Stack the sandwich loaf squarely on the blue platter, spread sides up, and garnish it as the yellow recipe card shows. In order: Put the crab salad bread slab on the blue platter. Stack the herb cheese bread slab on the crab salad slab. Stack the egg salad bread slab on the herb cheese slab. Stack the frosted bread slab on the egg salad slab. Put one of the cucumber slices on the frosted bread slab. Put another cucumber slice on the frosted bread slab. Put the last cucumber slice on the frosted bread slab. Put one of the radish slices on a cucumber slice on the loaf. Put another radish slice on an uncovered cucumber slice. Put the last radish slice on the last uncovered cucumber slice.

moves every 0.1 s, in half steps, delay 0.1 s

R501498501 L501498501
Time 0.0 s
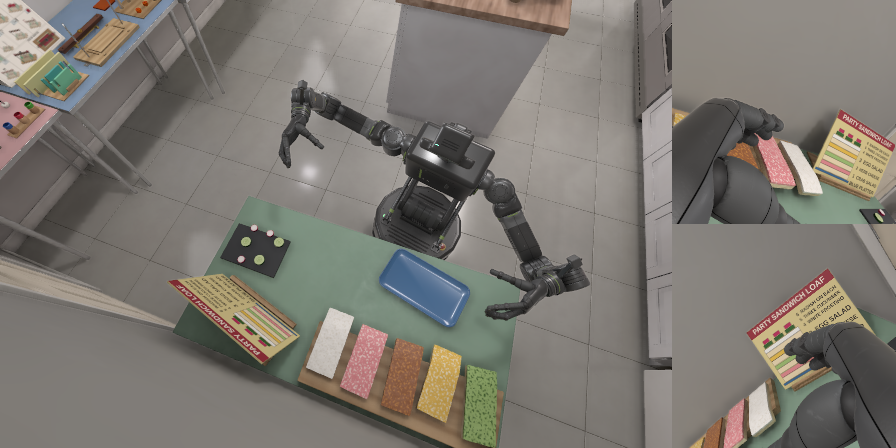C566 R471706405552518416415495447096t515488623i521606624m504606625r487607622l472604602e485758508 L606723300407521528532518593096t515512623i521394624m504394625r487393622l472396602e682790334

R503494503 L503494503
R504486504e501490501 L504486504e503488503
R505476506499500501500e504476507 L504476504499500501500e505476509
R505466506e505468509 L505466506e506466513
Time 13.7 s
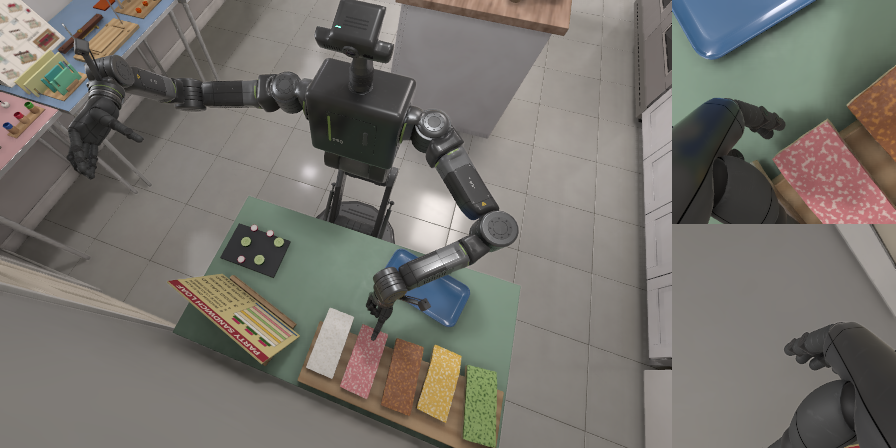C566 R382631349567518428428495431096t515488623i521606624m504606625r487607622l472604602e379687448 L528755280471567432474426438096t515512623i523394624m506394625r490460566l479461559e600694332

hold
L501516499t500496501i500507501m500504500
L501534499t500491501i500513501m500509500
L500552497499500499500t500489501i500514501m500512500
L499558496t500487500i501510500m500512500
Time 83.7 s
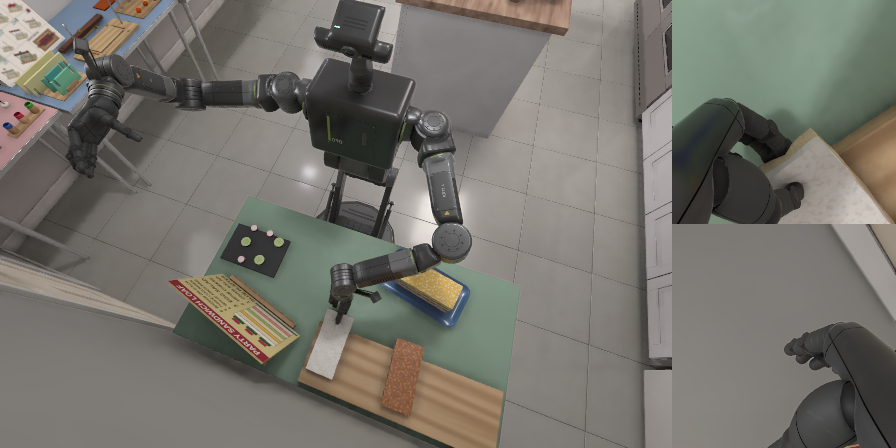C566 R382631349567518428427495431096t515488623i521606624m504606625r487607622l472604602e379687449 L498768287473567431476426438010t515466623i523441625m507441625r490458559l478459553e572692324

L498426489
L497414484501500499500m499502500
L494412481501500499500e489452497
L493414480503500500500
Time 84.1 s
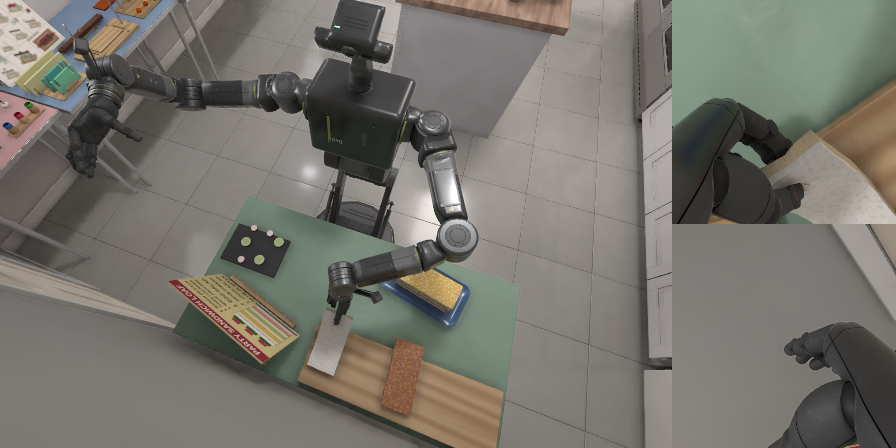C566 R382631349567518428427495431096t515488623i521606624m504606625r487607622l472604602e379687449 L497750284473568432475427436010t515466623i523441625m506442625r490458559l478459553e572684323

L495422480503500500500
L495436483501500499500
L497448484501500499500t500498500
L496458487r500500501l501500501
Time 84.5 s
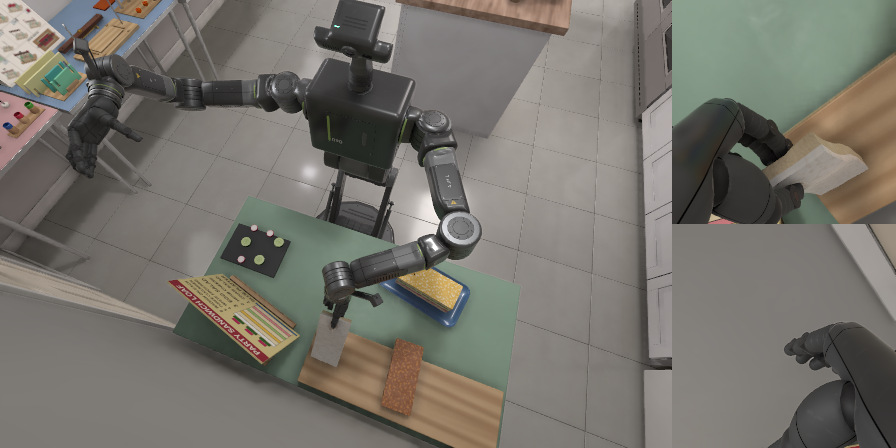C566 R382631349567518428427495431096t515488623i521606624m504606625r487607622l472604602e379687449 L495737280474570433475428435010t515466623i523441625m506442625r490458559l478459553e569677323

L498468489
L499470493500500500500t500499500r500501502l500501501
L502466496l500501501
L507460499500496500500i501500500m500501500r500501502l500501502
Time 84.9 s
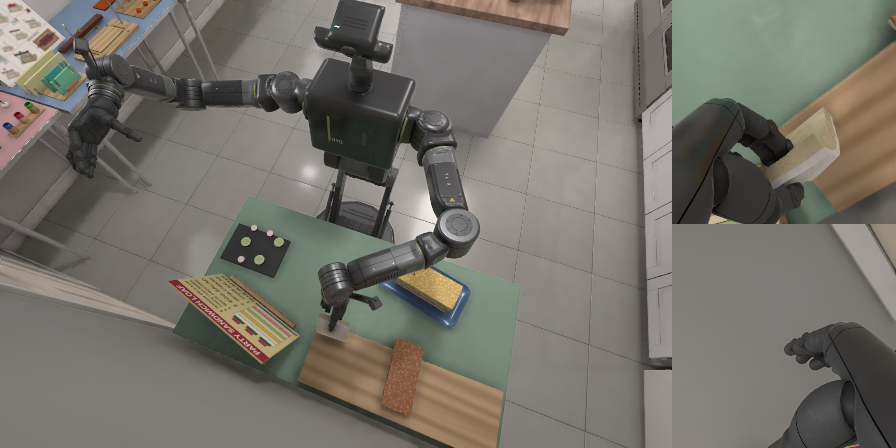C566 R382632349567518428427495431096t515488623i521606624m504606625r487607622l472604602e379687449 L495730277474570434475429434010t515467624i523441625m506442625r490459560l478460555e568674323

L518456502500494500500t500499500r500500502
L532452506500490500500r500500502l501500502
L543454509503484500500r500500502
L557458513503478500500t500499500
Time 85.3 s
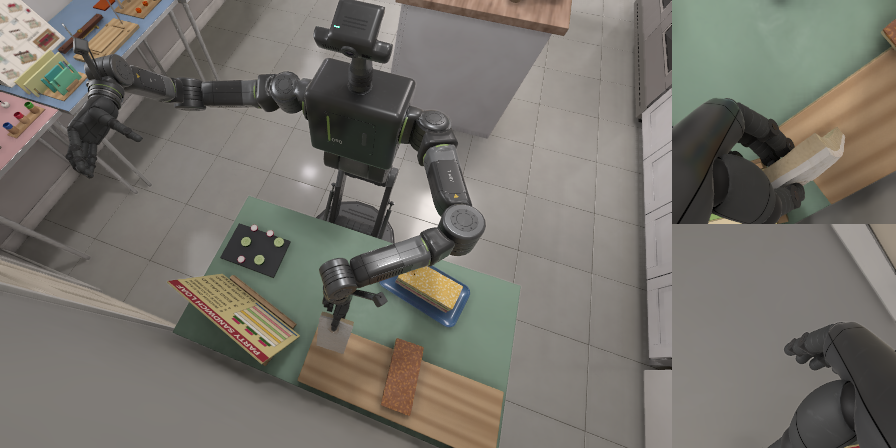C566 R382631349567518428427495431096t515488623i521606624m504606625r487607622l472604602e379687449 L500720278479571433480429432011t515467624i524440625m506441626r490459563l479460557e572670324

L571464519503474500500l500500501
L585474520501468501500r500500501
L594484523504464502500
L598492525504464502500
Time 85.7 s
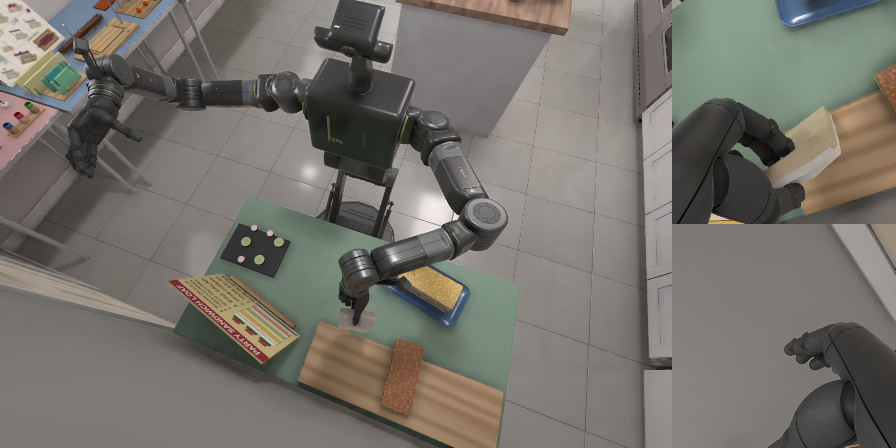C566 R382631349567518428427495431096t515488623i521606624m504606625r487607622l472604602e379687449 L515715282492572431494430428011t515467625i524440625m506441626r490459564l479460558e586668327

L599496524504462502500
L599498524504462502500e573500531
L601496525503462500500e572498535
L601496525503462500500
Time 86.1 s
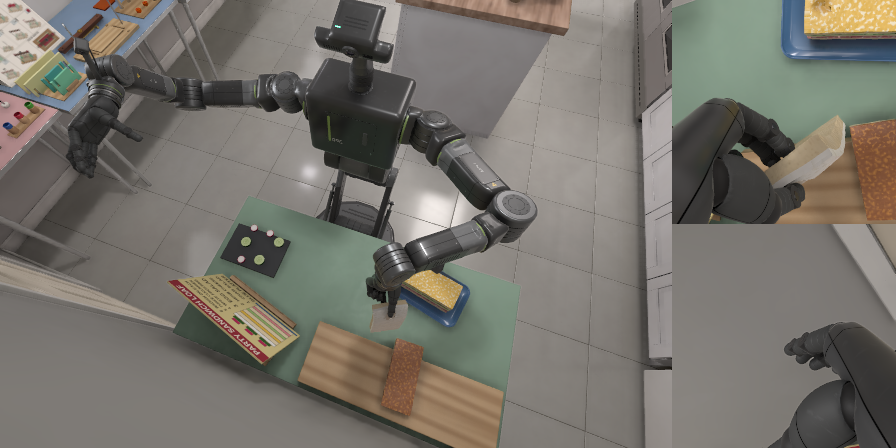C566 R382632349567518428427495431096t515488623i521606624m504606625r487607622l472604602e378687449 L537714287510574433515433428011t515467625i524440625m506441626r490459564l479460558e603668334

L599496524504462502500l500500501
L601498522506462500500
L602496524506462500500
L599496524504462502500
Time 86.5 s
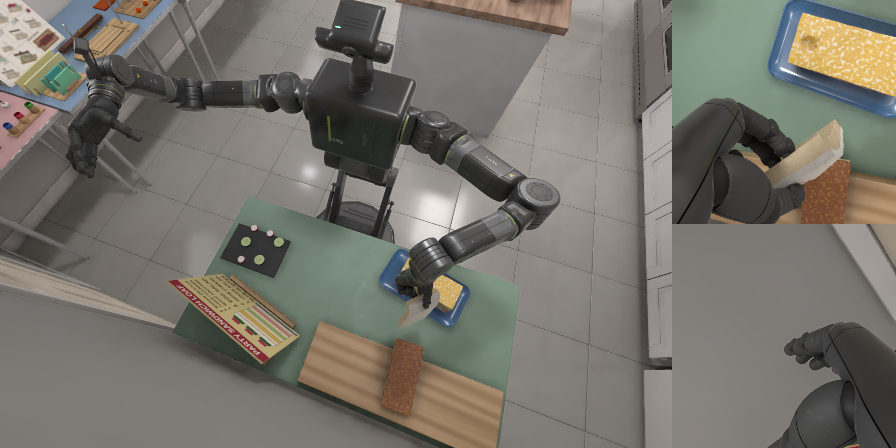C566 R382631349567518428427495431096t515488623i521606624m504606625r487607622l472604602e379687449 L560714292528576441536435433011t515467625i524440625m506441626r490459565l478460559e618671343

L598496522503462500500
L599496521503464500500
L594496520503464500500
L585496520503468500500
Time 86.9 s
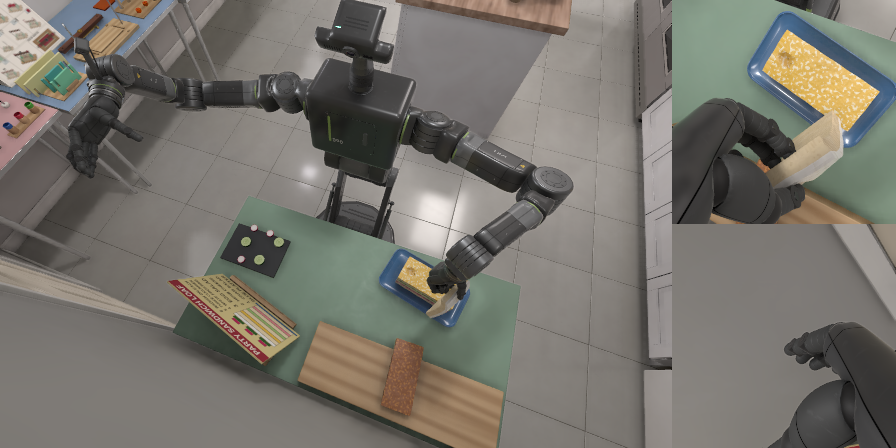C566 R382631349567518428427495431096t515488623i521606624m504606625r487607622l472604602e379687449 L584714298543578455556437446011t515467625i524440625m506441626r490459565l478460559e629675354

L574496517503472500500
L560498513503478500500
L546498509503482500500
L529498506501488499500
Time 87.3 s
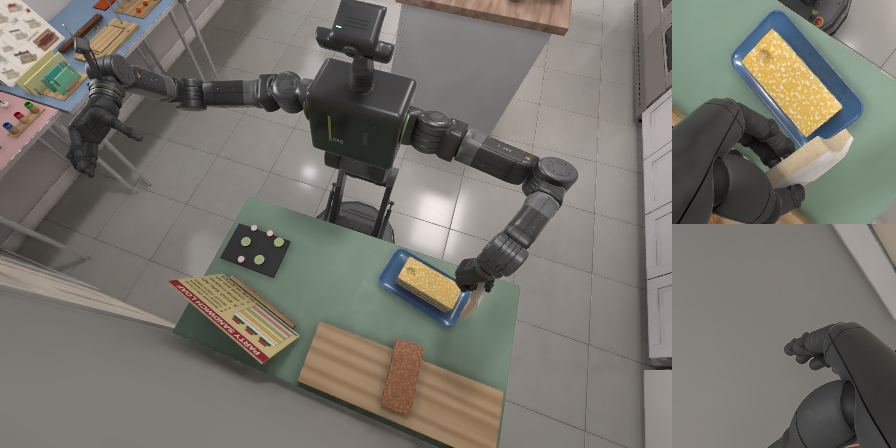C566 R382631349567518428427495431096t515488623i521606624m504606625r487607622l472604602e379687449 L597714301550579464564439454011t515467625i524440625m506441626r490459565l478460559e634677362

L520496504500492500500
L508496503500496500500
L501498501
hold
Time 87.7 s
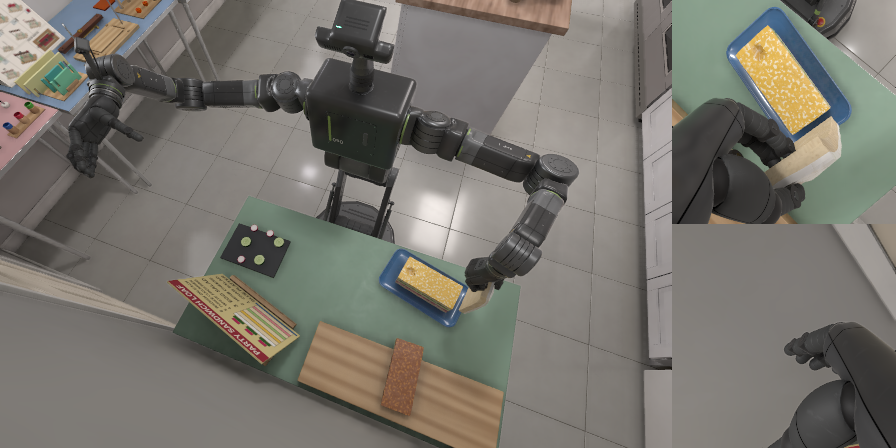C566 R382631349567518428427495431096t515488623i521606624m504606625r487607622l472604602e379687449 L601714302551579467567439458011t515467625i524440625m506441626r490459565l478460559e635678363

hold
hold
hold
L499498501
